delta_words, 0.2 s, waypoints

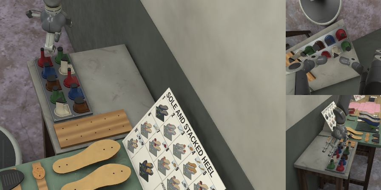R -198 1271 1372, 1 100 0, 14 0 99, 33, tips 0 -30 158, 30 123 159, 0 27 160, -30 123 159. Base. Camera 1437, 9 74 67, 99 -12 0

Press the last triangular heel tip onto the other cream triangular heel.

R left 16 up 25 near 5 tipaway 0 open 1t500500500i500502498m500500500r500502498 B500500500
